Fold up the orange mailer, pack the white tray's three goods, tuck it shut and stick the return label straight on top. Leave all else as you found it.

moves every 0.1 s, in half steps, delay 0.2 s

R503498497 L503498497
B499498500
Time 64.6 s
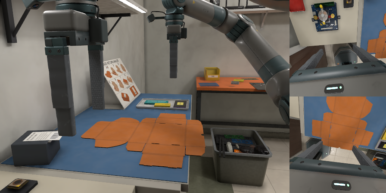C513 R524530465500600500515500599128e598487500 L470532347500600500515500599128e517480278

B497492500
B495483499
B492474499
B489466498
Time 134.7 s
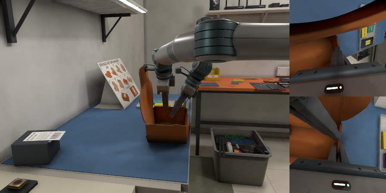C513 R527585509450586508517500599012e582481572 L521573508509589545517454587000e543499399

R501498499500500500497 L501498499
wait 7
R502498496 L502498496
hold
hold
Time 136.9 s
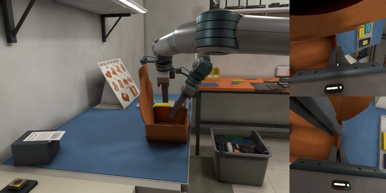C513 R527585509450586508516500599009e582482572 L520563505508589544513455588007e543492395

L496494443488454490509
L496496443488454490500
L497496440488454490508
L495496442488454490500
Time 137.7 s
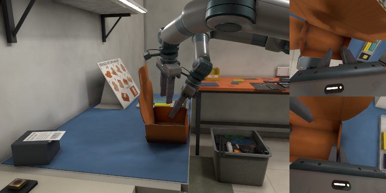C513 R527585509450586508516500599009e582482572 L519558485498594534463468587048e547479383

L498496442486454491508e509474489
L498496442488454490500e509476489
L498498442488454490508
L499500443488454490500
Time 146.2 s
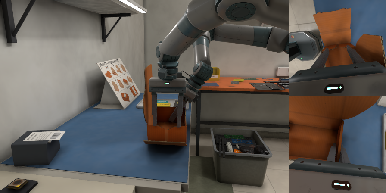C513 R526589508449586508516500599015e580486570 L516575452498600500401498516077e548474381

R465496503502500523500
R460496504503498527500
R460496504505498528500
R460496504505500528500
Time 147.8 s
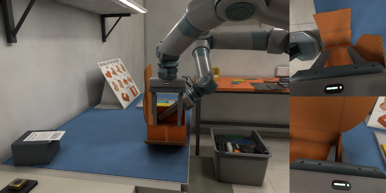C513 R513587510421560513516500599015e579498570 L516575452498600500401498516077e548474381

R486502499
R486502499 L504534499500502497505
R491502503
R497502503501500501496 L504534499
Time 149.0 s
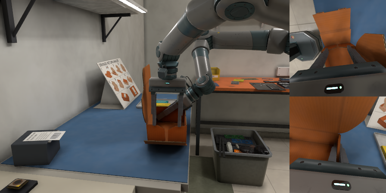C513 R511587511421560512515500599009e579497570 L516574452498600499401498516080e548473381

R496528490502500514500e466476431
R493528496504500516500e451430379
R492526497504502516506e451432371
R490524498505502517500e463470393
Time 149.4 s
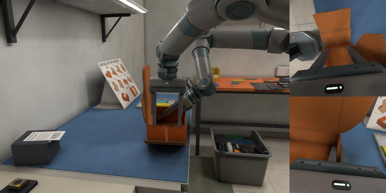C513 R511587511419557513515500599009e577496567 L516574452498600499401498516081e548473381

R490524498505504517500e473508430
Re479530454
hold
hold
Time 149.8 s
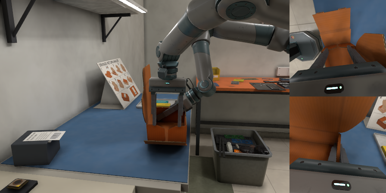C513 R511587511418556513515500599010e573481552 L516574452498600499401498517080e548474381

hold
R490522498505504517517
R489520497506504519500
hold
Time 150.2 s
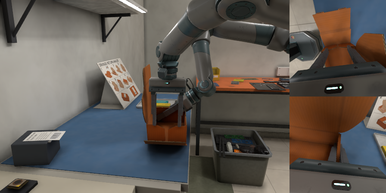C513 R511587511418556513515500599009e572480550 L516574452498600499401499517080e548474381

hold
R490520504514506517500
R491520508521506516500e480552467
hold
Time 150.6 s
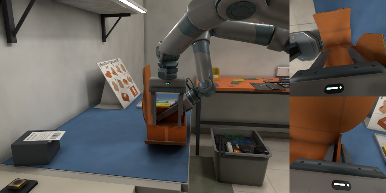C513 R510587510418556512514500599027e572481551 L516574452498600499401499517080e548474381

hold
R496514501504506510500e492546500
R499508499497508503500e502540528
R502498496492508497500e510534543
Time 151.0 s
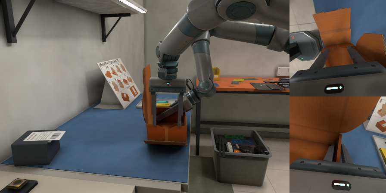C513 R510587511418555514513494599027e572481550 L516574452499600500401499517080e548474381

R502490493492506494500e514526547
R503488494493506496500e511518536
L504534496
hold
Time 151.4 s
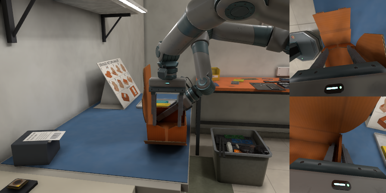C513 R511587510421560514516498599027e574484556 L516574452499600500401499517080e548473381

hold
hold
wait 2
R497504503
R496506504
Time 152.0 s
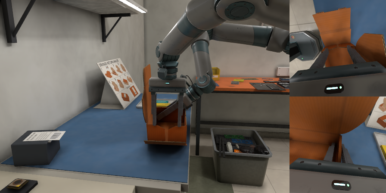C513 R511586510421560514517500599027e575485559 L516574452499600500401499517080e548473381

hold
hold
hold
R500500500500500497500
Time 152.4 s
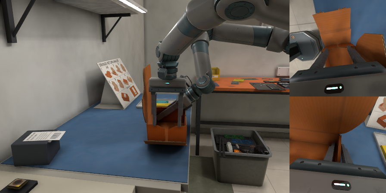C513 R511586510421560514517500599027e575485559 L516574452499600500401499517080e548473381

R510488499499500487500e509486516
R521476497495498474500e521468532
R530466494494498464500e528458539
R533460491493498460500e531456539
R533462491493500457500e528462536
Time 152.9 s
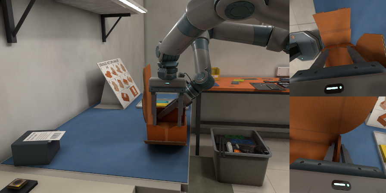C513 R513584510427567513517499599027e576483561 L516574452499600500401499517080e548473381

R529464493492500456500e526468531
R527466494492500456500e521466519
R526468495492500459500e518462511
R527468494492500459500e513462499
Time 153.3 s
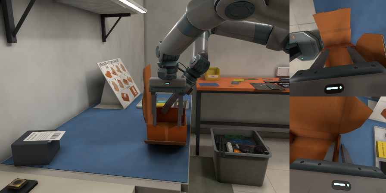C513 R518578509445583510516499599027e581476568 L516574452499600500401499517080e548473381

R526468495492500459500e510468496
R526468495492500456500
R526470498492500459500
R521484508494500470500
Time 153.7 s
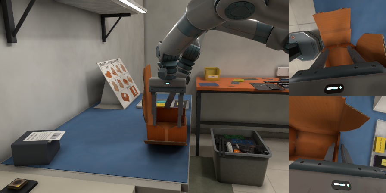C513 R523572509466594507516499599027e584470569 L516574452499600500401499517080e548473381

R515502522
R508524520
R504536513 L504530499
R501540501 L504512499
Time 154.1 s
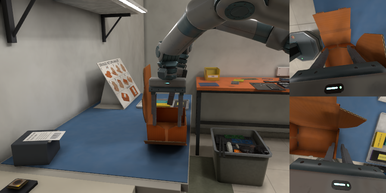C513 R526570511481598504516499599027e585469570 L516574452499600500401499517080e548473381

R500536497 L503492500501502499496
R500532500 L504466499506514503500
L504442499510528510494e518464464
L506424497512538516500e526454449
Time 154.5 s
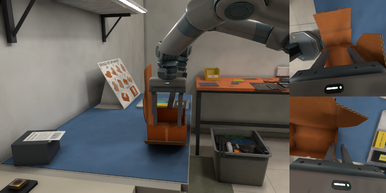C513 R526573511481598503516500599026e585471571 L517574452499600499402499517076e548473381

L507424493514544517492
L503428483514546517500
L501432472514546517491
L500438462514544517500
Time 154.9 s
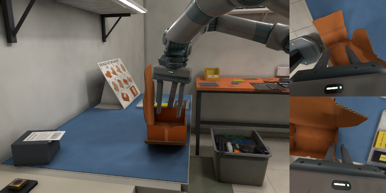C513 R526573511481598503516501599026e585471571 L518563451491599507408489537063e552467374

L500444456514544517493
L496458449511544517500
L494476443511546517494
L491498437511546517500
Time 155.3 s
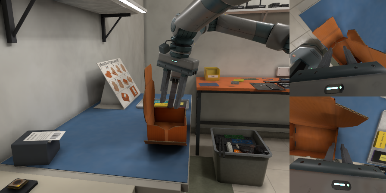C513 R526573511481598503516500599026e585472571 L518552445484597518422476558047e558465359

L491514432514546517494e545548401
L490524427514544517500
L488526429514544517495
L488530432514546517500
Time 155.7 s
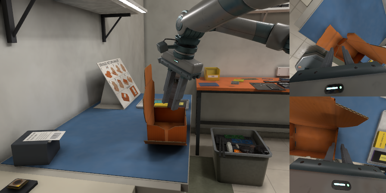C513 R526573511481598503516500599026e585472571 L517552435481594529443465574035e565470342

L490534436512546519500
L487542441512546519500
L485550449512544519500
L483558453511544517500
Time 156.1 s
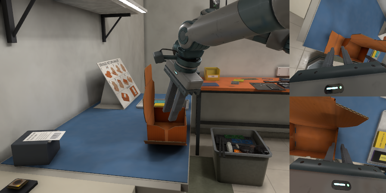C513 R526573511481598503516500599025e585471571 L515557423480589542468454583030e574481327

L483560456511544517500
L484556460511544517500
L486550461512538516500
L490536471509530513500
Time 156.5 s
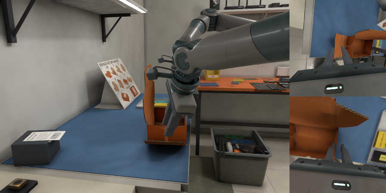C513 R526573511481598503516500599025e585471571 L513566415484584552494447584030e579491320

L494524481505520509500
L496514493
hold
hold
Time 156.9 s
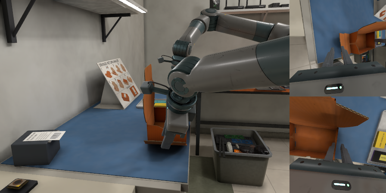C513 R526573511481598503516500599025e585471571 L511572410487580559512443581030e582498317

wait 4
L498500504
hold
L498500504
hold
hold
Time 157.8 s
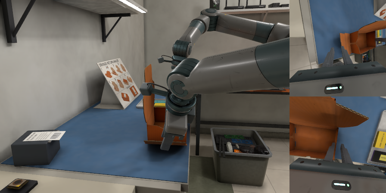C513 R526573511481598503516500599025e585471571 L511572410488580559513443581030e582499317

L504482540487504495486e465470533
L509466577475508491479e432442568
L512470609462510486500e401430608
L514496618455510484492e390432638
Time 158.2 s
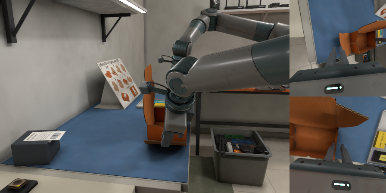C513 R526573511481598503516500599025e585471571 L511571413489582557513445582008e581498318

L514522618454508486500e389442660
L513540614455508487500e398456672
L513556602456506491500
L512566587459504497500
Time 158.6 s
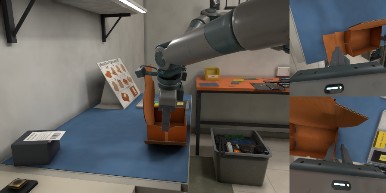C513 R526573511481598503516500599025e585471571 L513571432500593536514465593000e563487338

L512556566470502500500
L507536546
L505516531
L502506520
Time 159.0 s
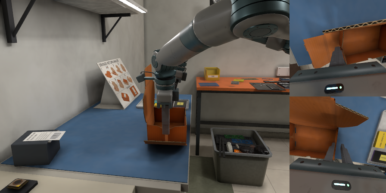C513 R526573511481598502516501599026e585471571 L515580446503599515515485598000e551484364

L501500513
L500490506
L499456501
L500416497501500501510e515454484
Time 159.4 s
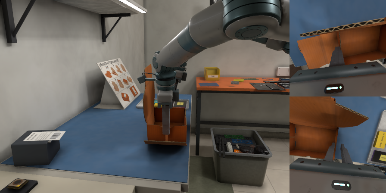C513 R526573511481598503516500599026e585471571 L516581449502599514515486598000e549484369

L499386490508498503507e525442463
L501378483514498506512
L497384467524496508500
L496398452532496511520
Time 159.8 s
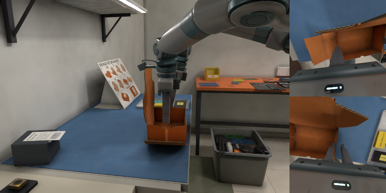C513 R526573511481598502516501599026e585471571 L516568449501599516515484598000e551478366

L491426432539496510500
L489456415542494510506e576540356
L486498406542494507500
L486530406539494507504
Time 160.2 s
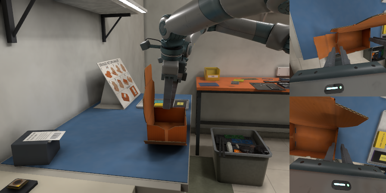C513 R526573511481598502516501599026e585471571 L515552440494594534514468593026e560474349

L488554413534494504500
L489564426528496504500
L492554447518496502500
L494538467513498502500
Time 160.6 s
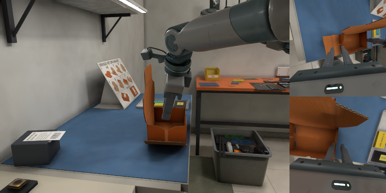C513 R526573511481598503516500599025e585472571 L513556425490584553513448585030e573486327

hold
L497508494
hold
hold
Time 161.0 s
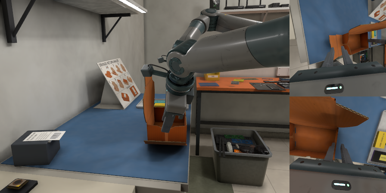C513 R526573511481598503516500599025e585472571 L512562419488580559513442581030e578494320

hold
R500490497e498488489
R499456487501502499500e502470485
R492448453497500497500e489472464
R487454416495500494500
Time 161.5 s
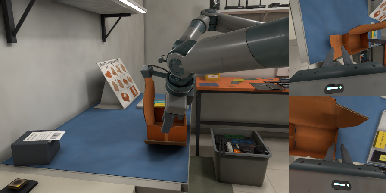C513 R526573511482598503516500599026e585471571 L512563419488580559512442581030e579494320

R486478388492500491500
R480496376490500490500
R478502373490500490500
R478504373489500488503e451532401
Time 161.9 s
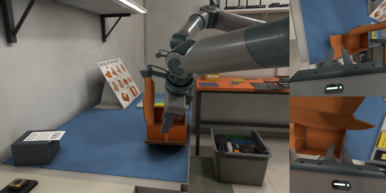C513 R524566500485599501516502599027e581468563 L512563419488580559512442581030e579494319

R481504373489500488500
R479502372490500490500
R479502372490498490500 L504498502
R478506373489498491500
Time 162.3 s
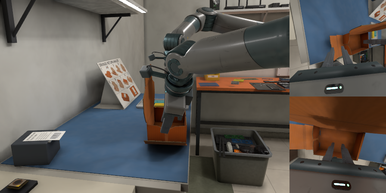C513 R520567479492600496517506598030e573473547 L511563419488580559512442581030e579494320

R480524382490500493500
R485544396492500494500
R491558429
R497562465e489548456
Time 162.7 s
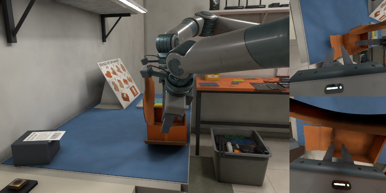C513 R516569458498600491516510598030e568480530 L512563419488580559512442581030e579494320

R500552489
R503538500
hold
R503510503
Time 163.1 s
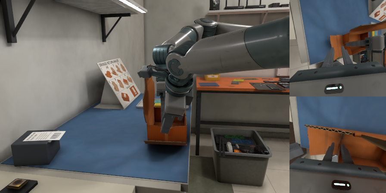C513 R515578449500599489517511598030e566488521 L512563419488580559512442581030e579494320

hold
R501500501500500500495
hold
hold
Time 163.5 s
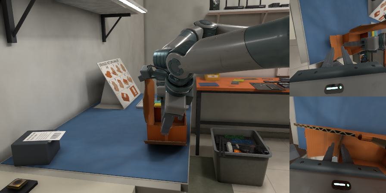C513 R515581449500599488517511598030e566489521 L512563419488580559512442581030e579494320

hold
R504498502500500500476 L502502496
L498526472
R503498500 L495554445497500500500e515520486
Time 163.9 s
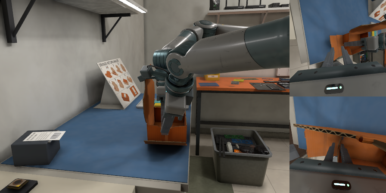C513 R515581449500599488517511598025e566490521 L512563419488580559512442581030e579494320

R501498499 L492584436
R501500499 L493596449
R501506499 L501588486
R501512501 L506572519
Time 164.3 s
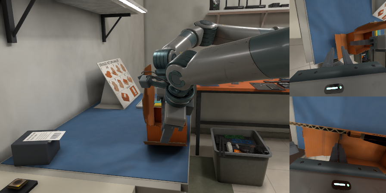C513 R515581449500599490517510598004e566490521 L511570412488580558512443581030e581497318

R504514510 L507544529
R505514517 L505522520
R505514517
L501500504
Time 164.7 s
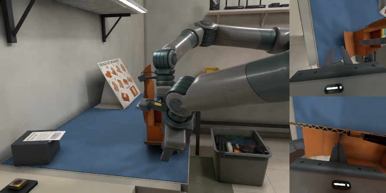C513 R515581449500599490517510598004e566490521 L511583412488580558513443581030e579502319

hold
hold
hold
hold
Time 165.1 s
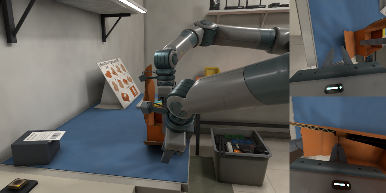C513 R515581450499599489516511598004e566490522 L511584413488581558512443581030e579502319

hold
L501496501
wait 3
L503484506501500501500
L502468511
L505452526
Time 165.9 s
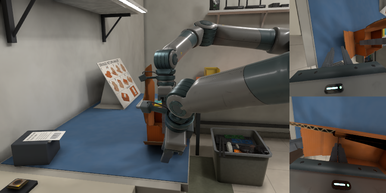C513 R515581451500599489516511598004e566490522 L511584413488581558512443581030e579502319

L507440543
L509434560
L513430573
L514436583e468460536
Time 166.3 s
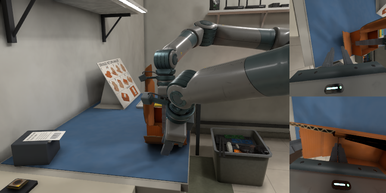C513 R515581451500599489516511598004e566490522 L511578416488580559513443581030e579500320

L517442586
L512460566
L507480534
L499508484
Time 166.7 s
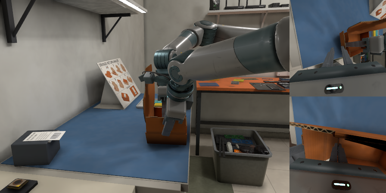C513 R515581451500599489516511598004e566490522 L513567428488580558513443581030e574494325

L492528445
R500504503497502500500 L489546423
R499498499497502503520 L489552423
R499494499 L493540449
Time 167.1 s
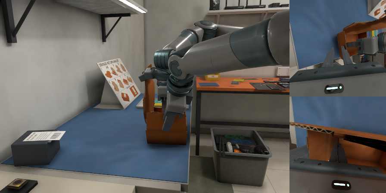C513 R515582451500599489516511598004e566490522 L514567429488580558513443581030e574494325

R500490497 L497520473
R503478497 L503504492
R504466502497500500496
R504448516493498501500
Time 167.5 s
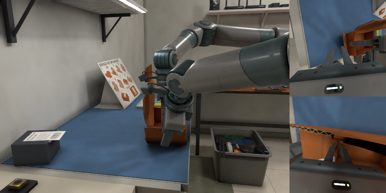C513 R515581450499599489516511598024e566490523 L512574419488580559513442581030e578499320

R506438536489498502487
R510454567481500504500
R515484590474500505496
R516522600472500505500e529532645
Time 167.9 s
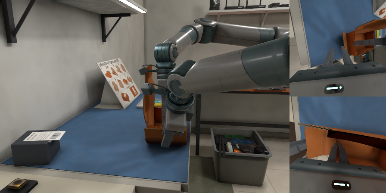C513 R515574452498599485516515598011e567486528 L512574418488580559513443581030e578499320

R515550595473500503495
R515566584477500502500
R514568571480500502500
R511554553
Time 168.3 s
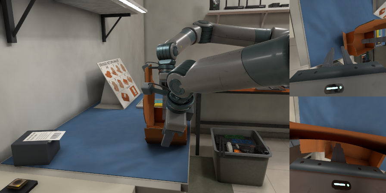C513 R517575467495596471515529594000e571488551 L512574419488580559513443581030e578498320

R507534534491500503500
R504516519
hold
hold
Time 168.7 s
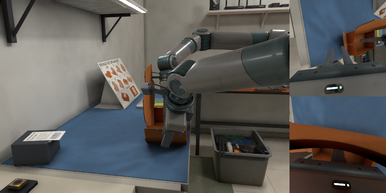C513 R518585476495593463515538591000e575497563 L512574419488580559513443581030e578498320

hold
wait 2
R504496502
R506494500
hold
